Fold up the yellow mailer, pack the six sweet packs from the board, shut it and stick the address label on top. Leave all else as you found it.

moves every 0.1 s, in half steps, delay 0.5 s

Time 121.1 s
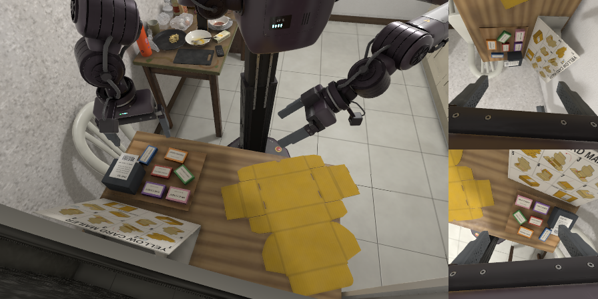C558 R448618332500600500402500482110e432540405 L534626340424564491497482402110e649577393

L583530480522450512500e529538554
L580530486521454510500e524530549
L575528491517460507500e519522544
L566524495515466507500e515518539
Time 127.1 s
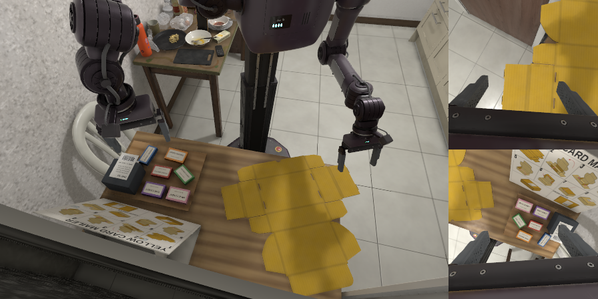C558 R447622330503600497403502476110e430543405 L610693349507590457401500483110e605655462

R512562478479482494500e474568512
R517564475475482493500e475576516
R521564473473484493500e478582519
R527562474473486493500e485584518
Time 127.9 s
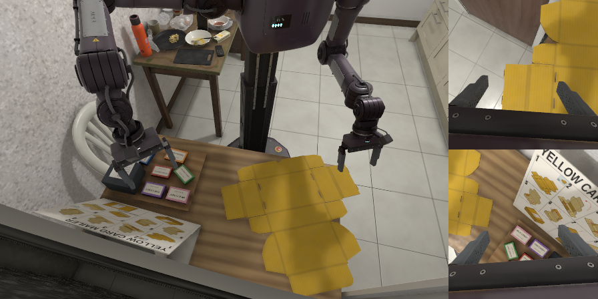C558 R449647320516595473413501451110e419567409 L610693349507590457401500483110e605655462

R544550481472502499500e517598529
R545546486474506499500e527600529
R546542490478510500500e535600531
R548538494482514501500e544596528
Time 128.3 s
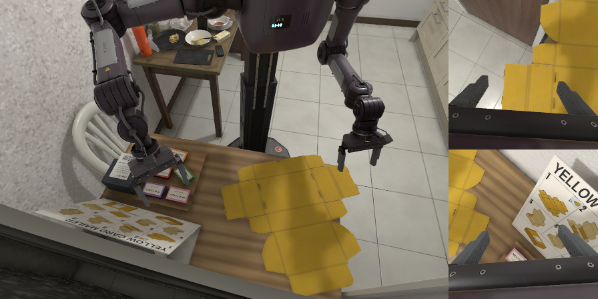C558 R456661313522587455417493445110e417587413 L610693349507590457401500483110e605655462

R547536500486516501500e552592529
R546534506491516503500e558586529
R545532512496518501500e564580528
R546528516498518500500e568574526
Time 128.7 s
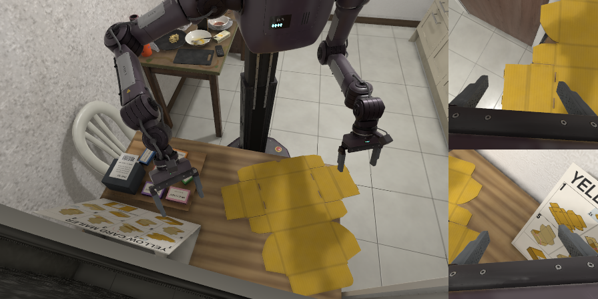C558 R467674308521575437415483451110e422614421 L610693349507590457401500483110e605655462

R547528523504518501500e571566525
R548526527508518499500e573558523
R550522529511516498500e575550522
R551520533513514496500e574544519
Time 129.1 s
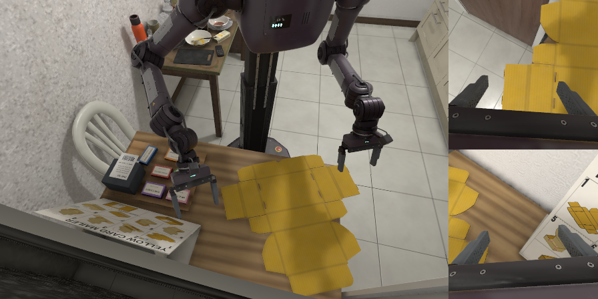C558 R475681308513571431410479462110e431628426 L610693349507590457401500483110e605655462

R551518535515512497500e570536517
R550516537515510495500e568530516
R549512535516510493500e567524514
R549510535518508493500e561520511
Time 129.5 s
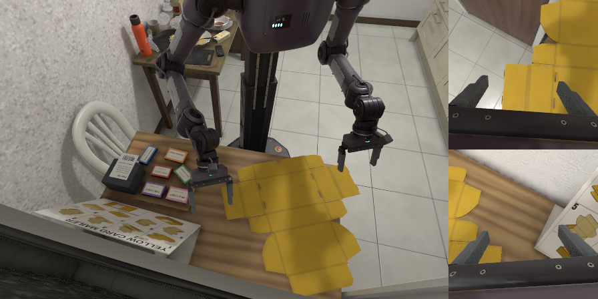C558 R485687313504574432405481474110e446643432 L610693349507590457401500483110e605655462

R545506534516504493500e555514508
R541504532514504492500e549510509
R536504529513504494500e544508506
R532502524511502494500
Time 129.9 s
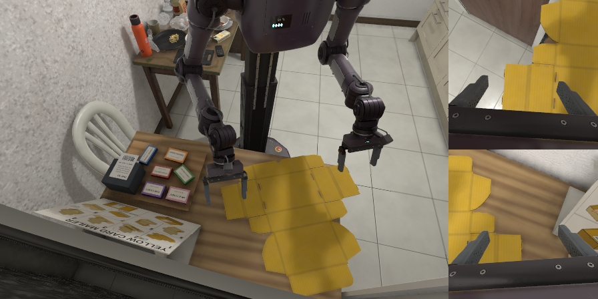C558 R496691321501581441403487480110e462651437 L610693349507590457401500483110e605655462

R527500519509500494500
R518498513507500495500
R510498510
hold
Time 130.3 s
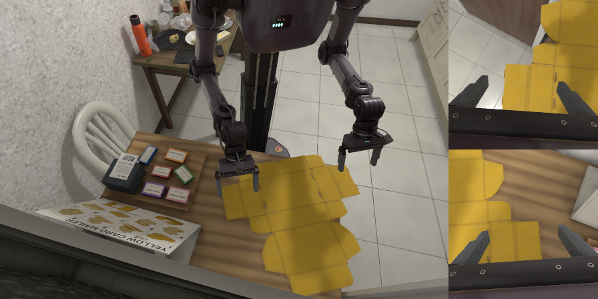C558 R506693328504587451402495483110e474654440 L610693349507590457401500483110e605655462

R501500504
hold
hold
hold
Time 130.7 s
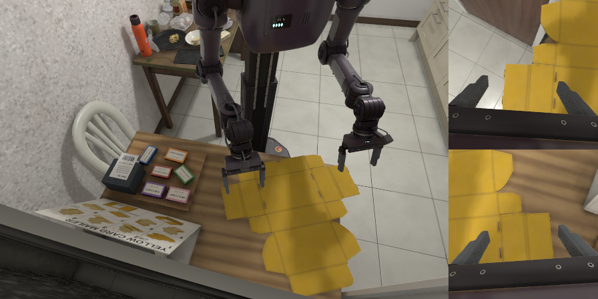C558 R511693331507590456401500483110e481655441 L610693349507590457401500483110e605655462

hold
hold
R499498504
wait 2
R500498502
hold
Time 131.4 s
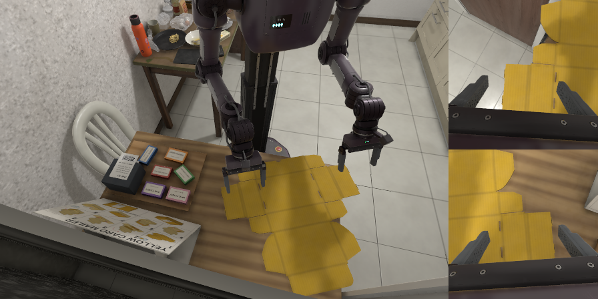C558 R512693331507590457401500483110e481655441 L610693349507590457401500483110e605655462

R499502496502500500460 L500504498502500500460
R499528473512500502460 L498528475512500500460
R499556449522500504460 L497556451522500502460
R501568435528500505460 L499568435526500505500
R499568435528500505460 L499568437526500505500
R497564447528500505460 L499566449526500505460
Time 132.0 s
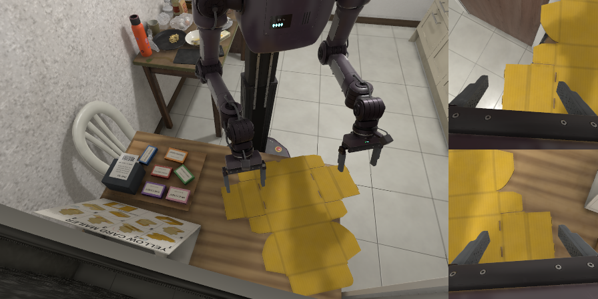C558 R512693332507590457401500483110e481655441 L610693349507590457401500483110e605655462

R499562461526500503460 L499562461526500505460
R501562474522500502460 L499562473522500504460
R503560482518500503466 L501558482518500503460
R502536490 L502536490510500502462
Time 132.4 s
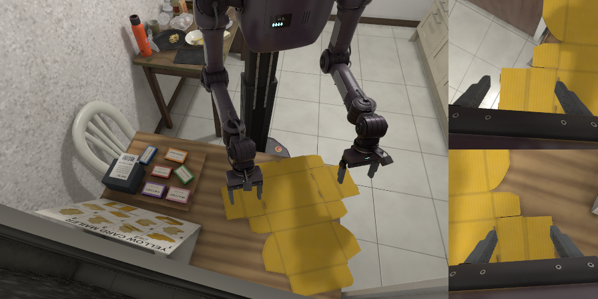C558 R512705320504596473401500483070e489656421 L610705337505596472401500483088e604656440

L500510498
hold
hold
hold
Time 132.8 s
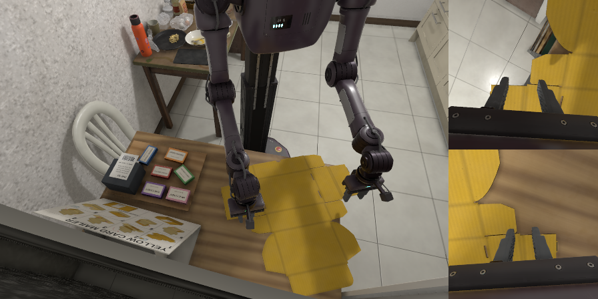C558 R512720311502600491401501483012e494651403 L610720329502600491401500483031e603651422

hold
R500500498 L502500498
L500500498
L500498500
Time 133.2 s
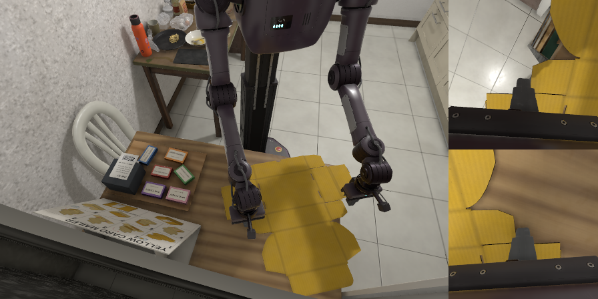C558 R512723310501600493401500483000e494651402 L610723328501600493401500483000e603650421

hold
hold
hold
R500512502502500500500 L500512502
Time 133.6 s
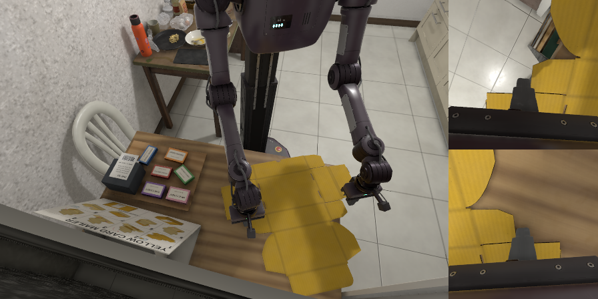C558 R512723310501600493401500483000e494651401 L610723327501600493401500483000e603650420

R502524500 L498524502502500500500
R506524501502500500500 L494524501
R508516503502500500500 L492516501
R511502506 L490502500500500500500
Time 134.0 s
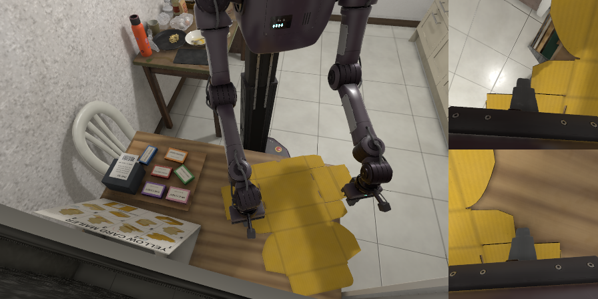C558 R512723310501600493401500483000e494651401 L610723327501600493401500483000e603650420

R511492506 L487492502
R509486506 L490484500500500500500
R511478504 L489478502
R513474504498498498500 L488472500498500502500
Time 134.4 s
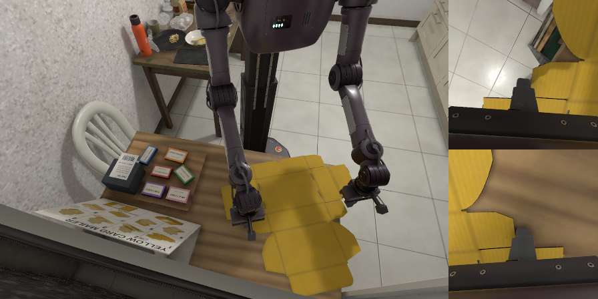C558 R513728310501600495401500483000e494649399 L609728327501600494401500483000e603649418

R517470505496498497500 L484470499496500501500
R523464508494498497500 L478464498494502501500
R531462510492498497500 L470462499492502501500
R543464510489498496500 L458464497488500500500
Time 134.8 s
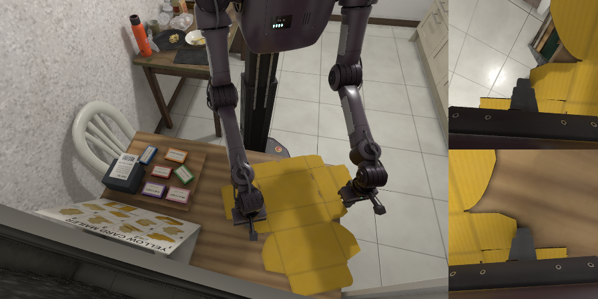C558 R513727310500600495401500483000e494650399 L609727327502600495402501482000e603649418

R553470511487500496500 L448468495486500500500
R565484514487500496500 L438484493486502500500
R569502514489498496500 L435500488488500500500
R566518516 L437512487
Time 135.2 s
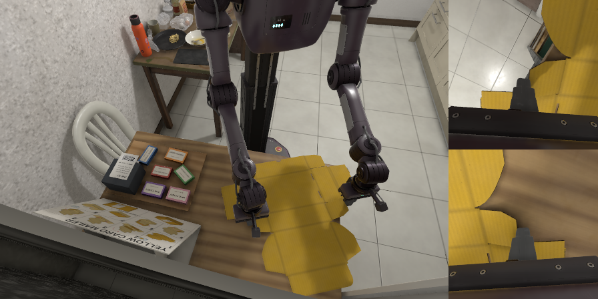C558 R516720310501600492401499483000e494651402 L607720326503600492402501483000e603650421

R560526515502500498500 L443524490502500500500
R549536511510500502500 L456536496510500502500
R535542508516500503500 L466542496516500503500
R521540506516500501500 L478540498516500503500
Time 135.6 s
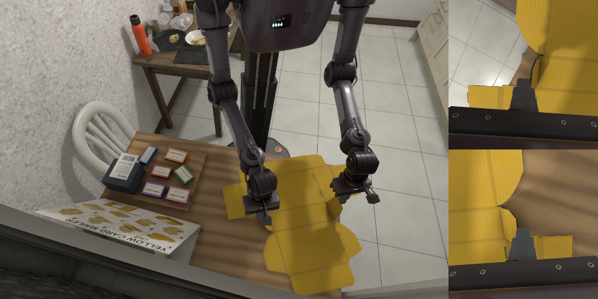C558 R527713312503598482401499483000e495653408 L595714325504598482401501483000e600652425

R511534504512500502500 L488532500511500504500
R503518505506500501500 L495518505506500503500
L499504506502500500500
R499496504500500500500
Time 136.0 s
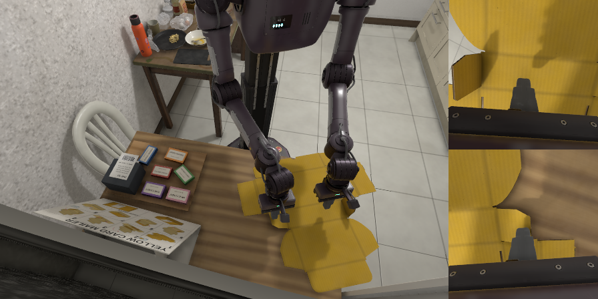C558 R538719314503599484402500482000e499651405 L584719322504599484402501482000e597650420

hold
hold
hold
hold
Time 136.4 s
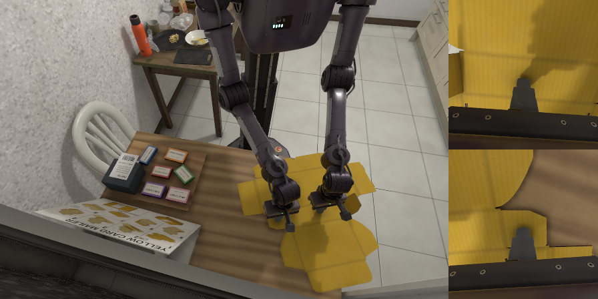C558 R541727315501600493402500483000e504648399 L581727322502600493402500482000e594646412

hold
hold
hold
hold
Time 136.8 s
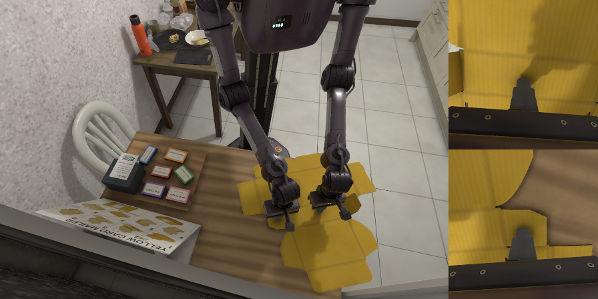C558 R541726315501600494402500483000e504648399 L581727322502600493402501482000e594646412

hold
hold
hold
hold
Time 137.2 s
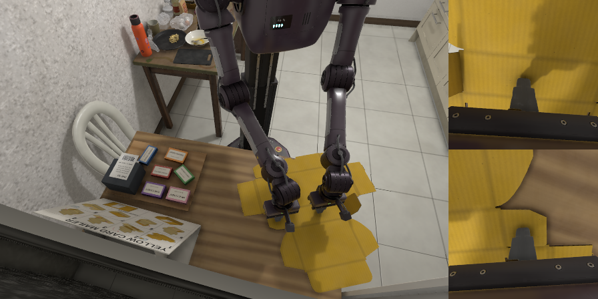C558 R541726315501600493402500483000e504648399 L581727322502600493402501482000e594646412

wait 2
R497494504498500500500 L502492502
R485464503490500498500 L515464509492500499500
R470432507484500497500 L527432517482500497500
R461420513480500497500 L532418526478500496500
R456426519480500497500 L534424535480502497500
R441454536488500498500 L545454555488500498500
R425484554 L554484575
R415502564502500500500 L557502589502500500500
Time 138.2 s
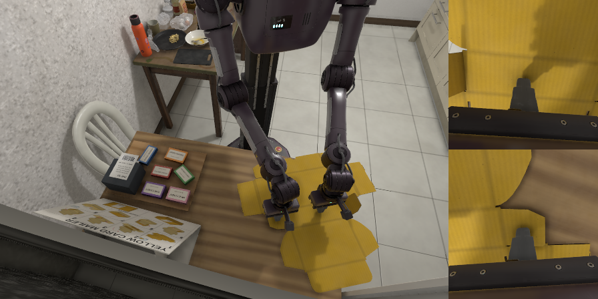C558 R539721315502599489402500483000e499651405 L583722323502599489402501482000e597650420

R418510571504500501500 L552512595
R429520577506500501500 L540522596506500501500
R443528581509500504500 L528528596510500500500
R459536584511500504500 L510534593512500500500
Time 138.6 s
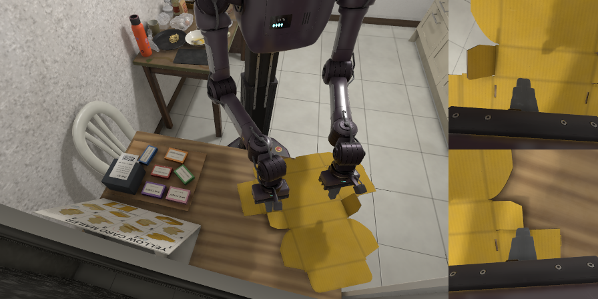C558 R528709321504597478402500483000e490656420 L592709333504597477402500483000e603655437

R469542586514500502500 L498542589514500502500
R474544587514500502500 L494544588514500502500
R478540579514500502500 L493540584514500502500
R487524550 L494524554
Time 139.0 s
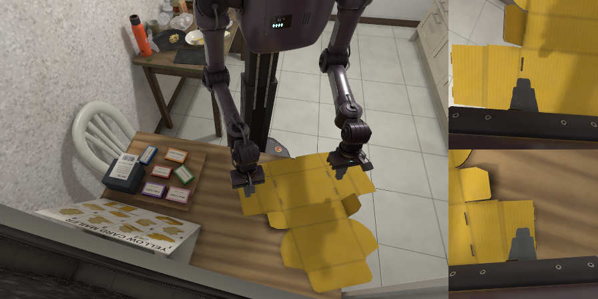C558 R511712337504598481402501482000e487656437 L602712353503598481401500483000e603656456

hold
R500500502 L500500500502500500500
hold
hold
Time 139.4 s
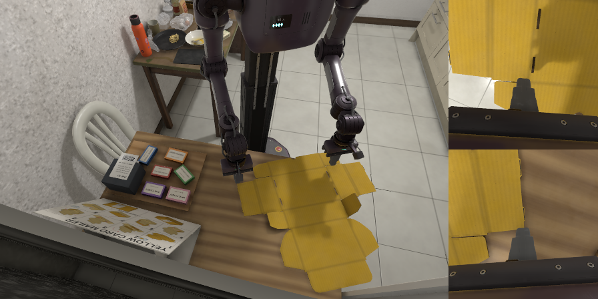C558 R504721355502600491402500482000e485654450 L602721373502600490401500483000e602654469

hold
hold
R499498504 L499498504
R499498504 L499498504
